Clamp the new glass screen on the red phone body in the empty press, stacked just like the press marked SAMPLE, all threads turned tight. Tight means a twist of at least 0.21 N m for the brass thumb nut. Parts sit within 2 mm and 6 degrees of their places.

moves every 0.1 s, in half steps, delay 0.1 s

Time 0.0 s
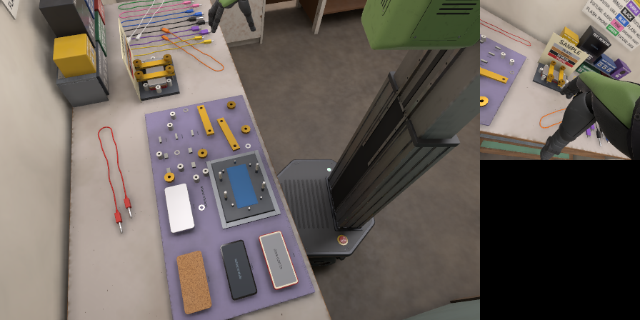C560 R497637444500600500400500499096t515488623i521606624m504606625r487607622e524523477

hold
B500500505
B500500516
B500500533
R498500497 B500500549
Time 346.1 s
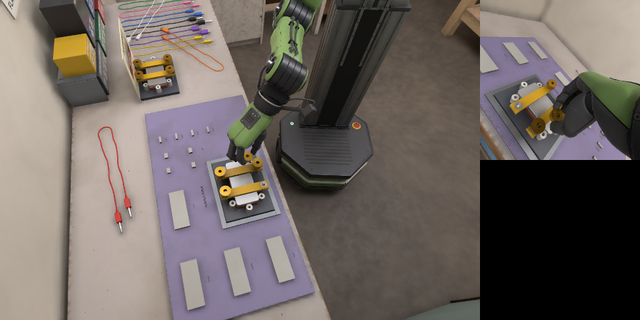C560 R509655344499600500421499438021t515528625i524563626m506563625r490542557e539622431

R497504495
hold
hold
hold
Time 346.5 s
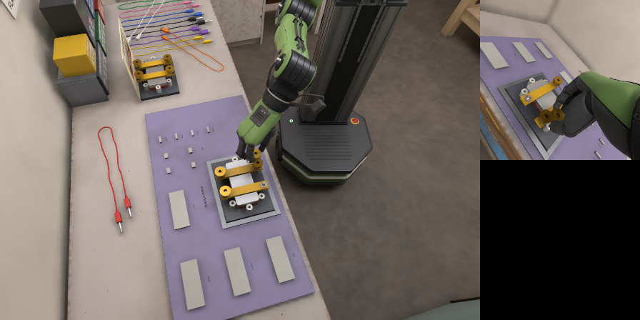C560 R513656345499600500423499436021t515528625i524563626m506563625r490542557e540622434

hold
R504496495500498500500 B500500500
R506498484500496500500
R510498472500492500500
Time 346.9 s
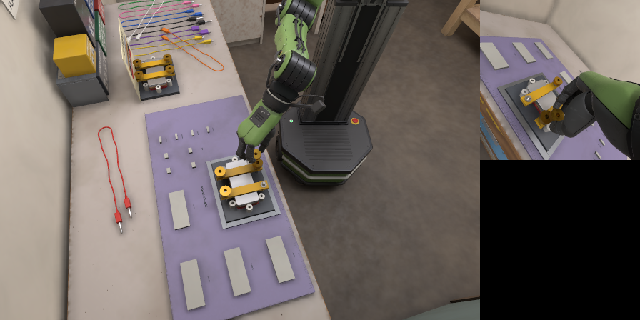C560 R513655345499600500423499436021t515528625i524563626m506563625r490542557e541622433

R513498462500488500500
R519502446499484498500
R521510439499480498500
R518520452500484500500i499492498r500501500
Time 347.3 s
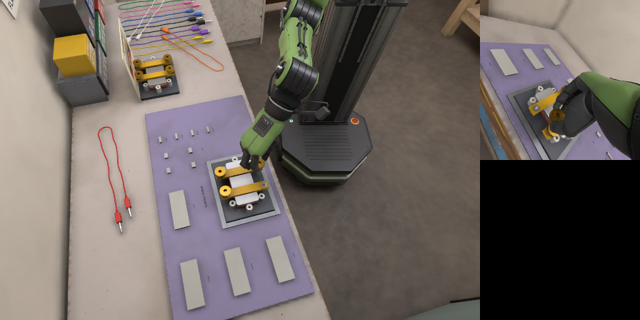C560 R515656337500600500429500430021t515528625i524563626m506563625r490542557e544619427

R510524472500490500500t502510498r499501499
R503518491m500497499
Rt502511497i499491497
hold
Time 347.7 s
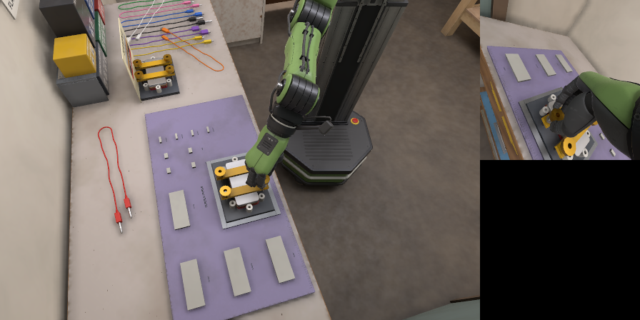C560 R518660330500600500435500424020t515528625i524563626m506563625r490543557e547617421

hold
R502500499r500501499
hold
R500500500500500500500
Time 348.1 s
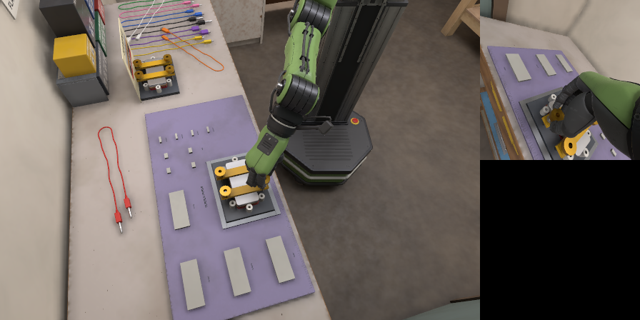C560 R518660330500600500435500424020t515527625i524563626m506563625r489543556e547617421

R501502497
R501506497500498500500
R501506497
R500506500
R500504500
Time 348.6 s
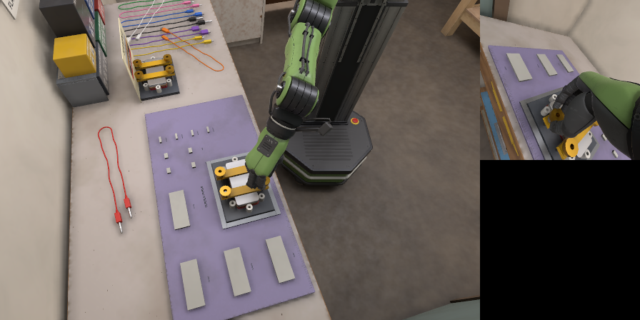C560 R518661329500600500436500424020t515527625i524563626m506563625r489544556e547617421

R500504500
R500504500
R502504499
R500506500500498500500
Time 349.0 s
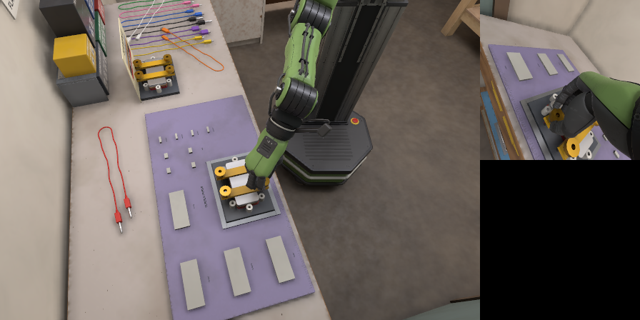C560 R518662329500600500436500423020t515527625i524563626m506563625r489544556e548617421

R500506500
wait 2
R500502500t502509498i498494498m500499499
Rt501503500i499498500m500499500
Rt500499500i500501500m500501500
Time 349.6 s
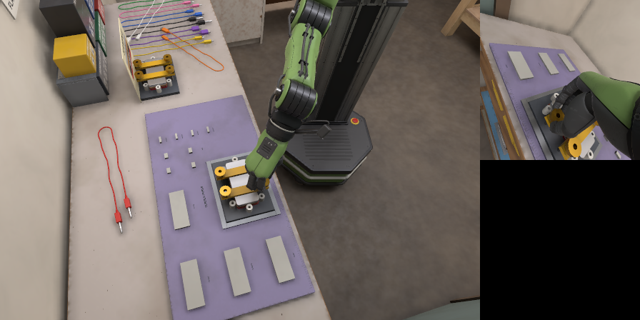C560 R518663329500600500436500423022t515526625i524563626m506563625r489544556e548617421

Rt500498500i501502500m500502500
Rt500497500i500503500m500504500
Rt500496500i500504500m500505500
Rt500496500i500507500m500506501r500498504
Rt500498500i500506500r500499505
Rm500503500r500499505
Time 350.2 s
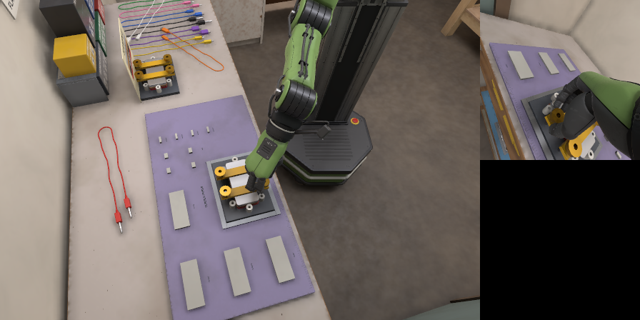C560 R518663329500600500436500423031t515522625i524568626m506568625r489543556e548617421

Rt500501500r501499505
Rr501499505
Rr500499504
Rr500499503
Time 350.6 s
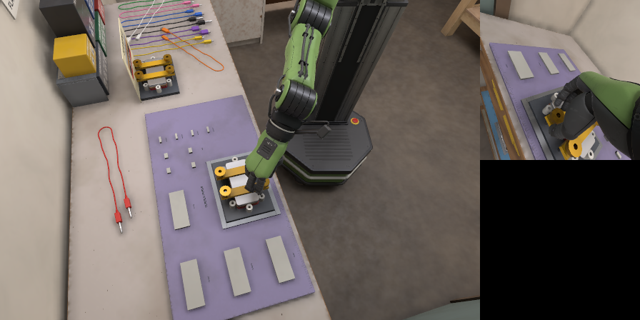C560 R518663329500600500436500423034t515522625i524572626m506571625r490541563e548617421

hold
hold
R500492500
R500484500500502500500
R500470500
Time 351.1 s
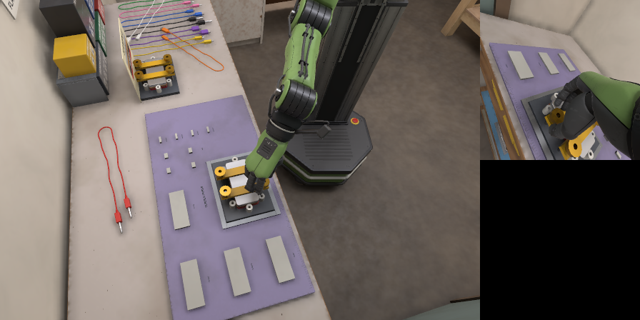C560 R518663329500600500436500423034t515522625i524572626m506571625r490540566e548617421

R501466502500502500500
R502474499
hold
R500498500
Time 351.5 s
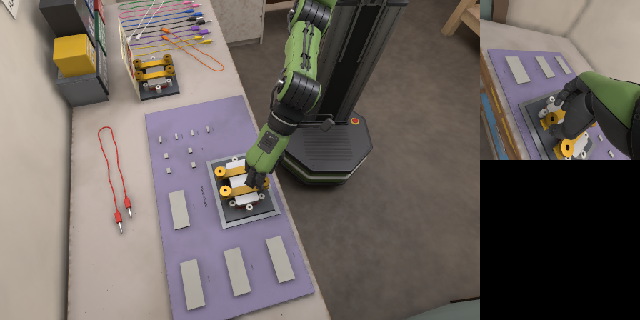C560 R518657329500600500435500424034t515522625i524572626m506571625r490540566e547616421

hold
hold
Rt500496500i499505501m500502500r500500501
Rt500486502i499516502m500511502r500499513
Rt500474501i498523501m499523502r499508537
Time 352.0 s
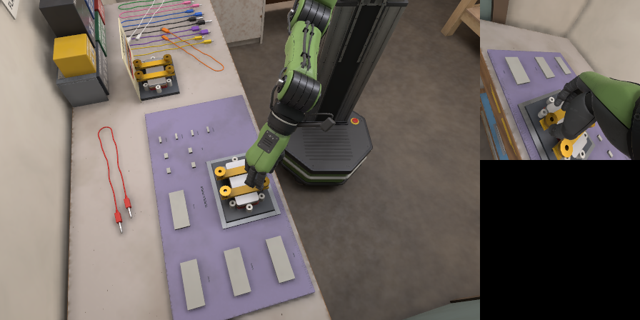C560 R518657329500600500435500424035t515522625i524573626m506572625r490540566e547616421

Rt500471498i498527497m498529500r497544553
Rt501479496i498519496m498524498r498561541
Rr499552517
Rr500527501
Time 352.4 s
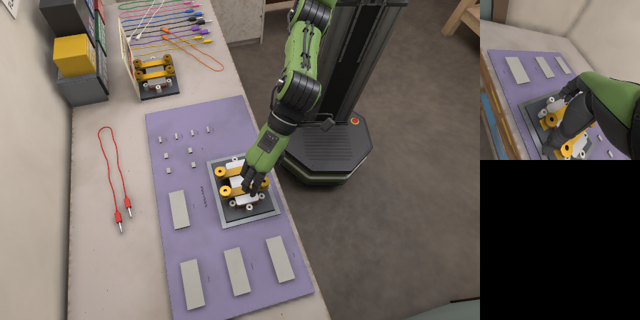C560 R518657329500600500435500424095t515492624i522602625m504601626r488576622e547616421

Rr500513498
hold
B500500502
B500500513
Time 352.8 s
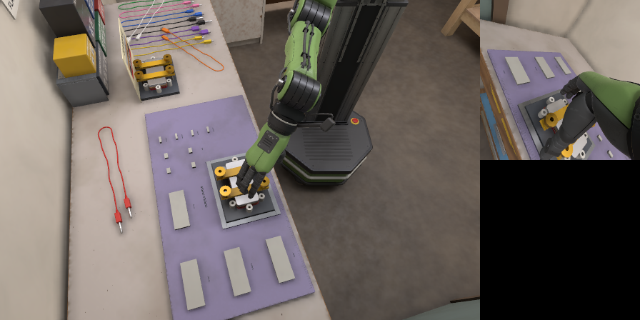C560 R518657329500600500435500424096t515488623i521606624m504606625r488606622e547616421

B500500531
R503500498 B500500549
R505500497 B500500560
R506500498 B500500565
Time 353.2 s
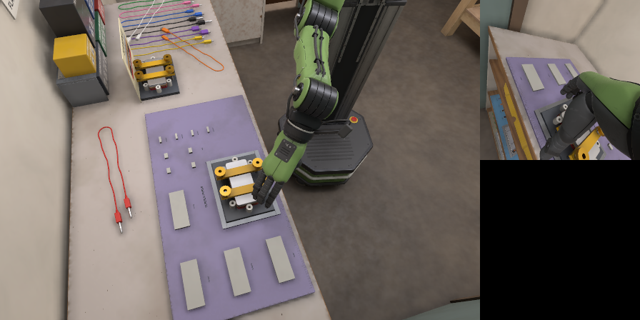C560 R530657322500600500441500419096t516488623i521606624m504606625r488607622e553616415

B500500563
B500500554
B500500538
R496500501 B500500519
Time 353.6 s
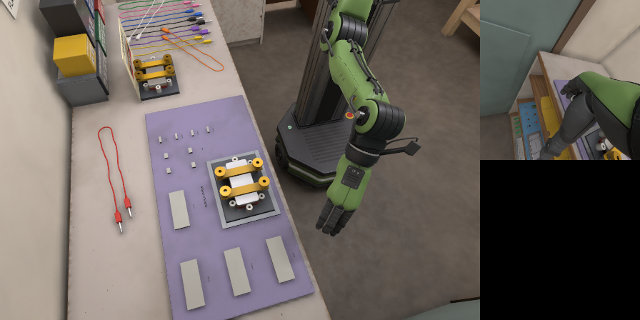C560 R562657308500600500456500410096t516487623i521606624m504606625r488607622e567616404

R496500501
R496500501
hold
hold
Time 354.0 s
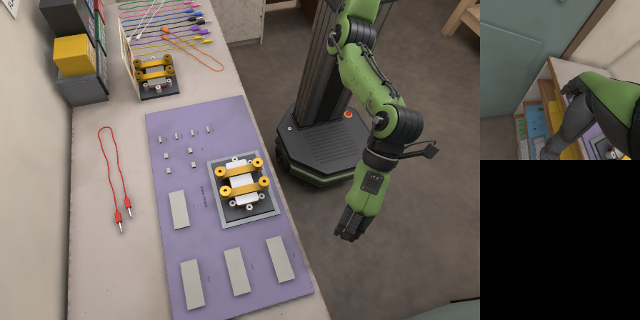C560 R568657306500600500459500409096t516487623i521606624m504606625r488607622e570616402

hold
hold
R492498506500502500500t499509502i500494502m500496500r500497500
R483498511500506500500t499517502i500483502m500488500r500488500
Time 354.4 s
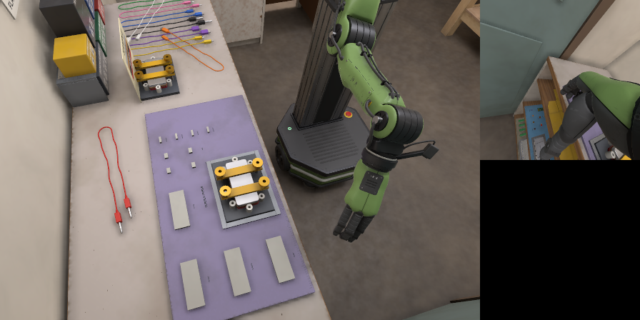C560 R568657306500600500459500409096t516487623i521606624m504606625r488607622e570616402

R471496522500512500500t500516501i500484501m500488500r500488500
R460496530500518500500t500511500i500489500m500488500r500488500
R444494538500526500500t500510499i500491499m500488500r500488500
R433494548500532500500t500512500i500489500m500488500r500488500
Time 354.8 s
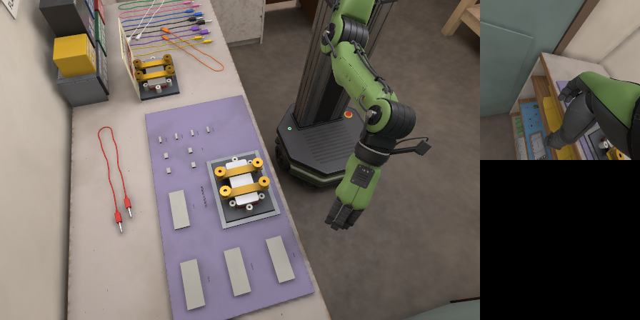C560 R562656310499600500452500412071t515505625i521589626m504593625r488594622e566618405

R427496552498536501500t500506500i500495500m500488500r500488500
R427498552498536501500t500504500i500495500m500495500r500495500
R430500550500538500500t500502500m500495500r500496500
R433502548501538502500t500503500i500497500m500501500
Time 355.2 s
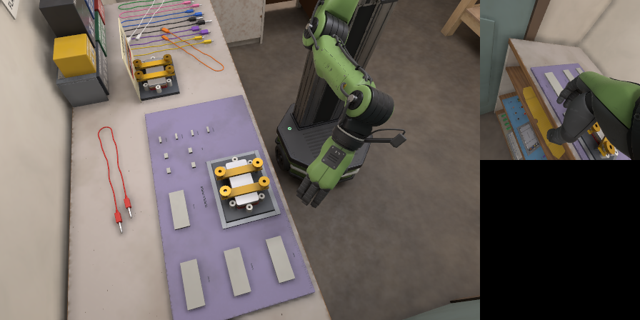C560 R548655320499600499432499426051t515514624i521580625m504580625r488580622e555620412

R437504546501536502500t500501500m500498500
R437506543501536502500t500503500i500498500
R437506543501538502500t500499500i500499500m499500500
R440508543501538502500t499500500i500501500m500499500
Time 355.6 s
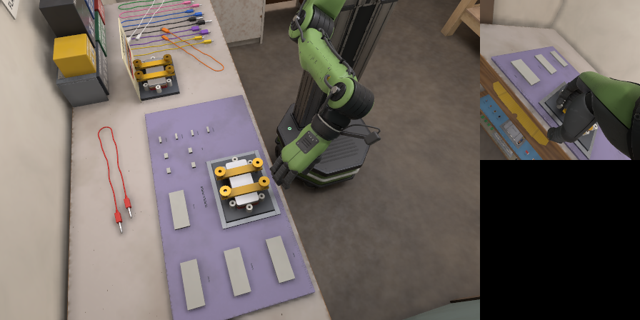C560 R535656329498600499415498447046t515516624i521577625m504578625r488579622e548619417

R443510541502536503500t500499500i500501500
R445510540502536503500
R447512539501536504500
R450514537501534504500
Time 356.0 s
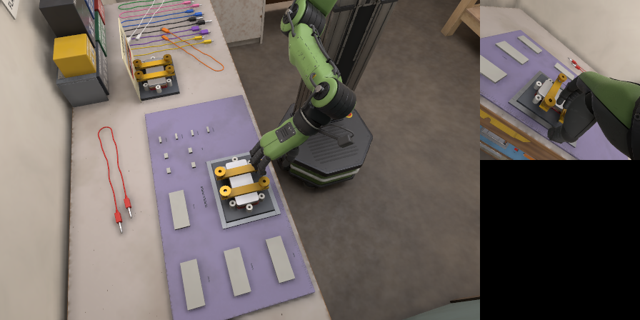C560 R523658338497600501404497471046t515516624i521577625m504577625r488579622e542617419

R461522529501524502500
R475526520501516502500
R487516509500508500500
R495506503
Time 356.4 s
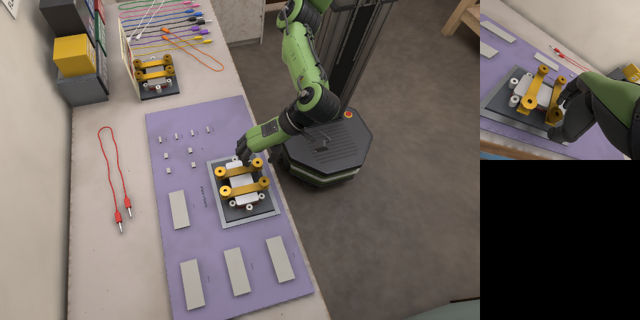C560 R515663344495600502401496490046t515516624i521577625m504577625r488579622e540616421

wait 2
R501498502
hold
R503498493499500498500
R507498457496500491500
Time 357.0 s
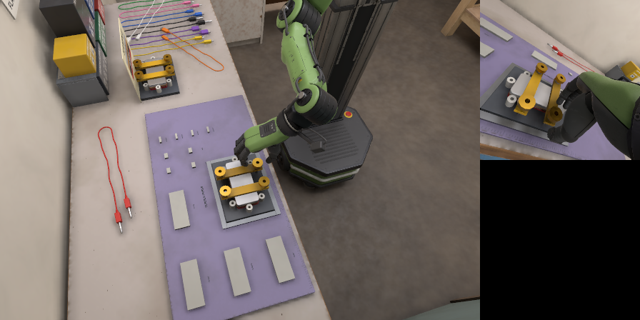C560 R514663344495600502401496491046t515516624i521577625m504577625r488578622e540616421

R513496423493498483500
R529496439494498485500
R538498481
R526500521501500502500
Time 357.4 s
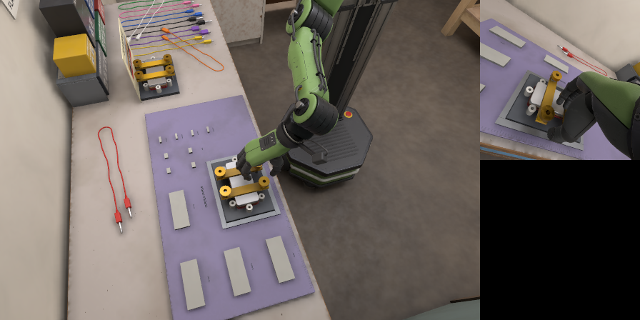C560 R517663333504600499401504490046t515516624i521577625m504577625r488578622e546613412

R505500540502500506500
R496502551504502509500r499495499
R497502553504502509500r498493499
R496502554505502511500r499493499
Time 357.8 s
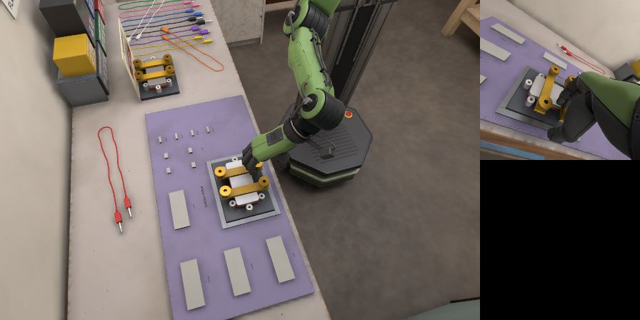C560 R519663339501600499401501490048t515516624i521577625m505581626r488582622e544616417

R488500547504502509500m499493499r500499500
R476498519i499495500
R469498480500502500500i499495500m500499500
R485498435497500488500i500499500m500501500
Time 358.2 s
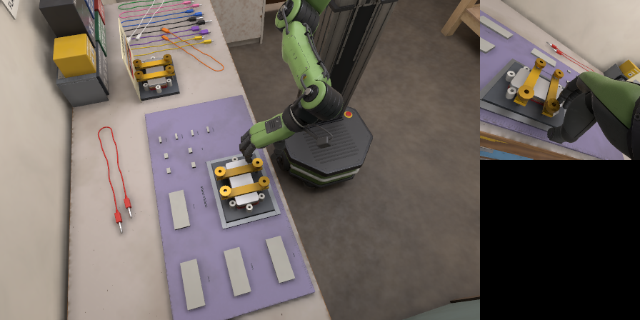C560 R516663347495600502401495490046t515516624i521578626m504577625r488577621e540617423

R509500414495498482500m500501500
R530498438494498485500
R539496483
R527498522498500501500
